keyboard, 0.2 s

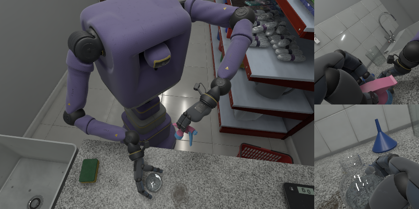R -21 731 145, 77 49 -40, -47 1 -89, 83, tips 16 -12 104, 26 92 107, 7 92 107. L 96 569 315, -33 90 -30, 64 44 63, 11, tips 17 -26 105, 26 -53 106, 7 -53 106. Camera 774, -1 80 59, 100 1 0

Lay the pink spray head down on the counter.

R> a2 r1 w1 L> x11
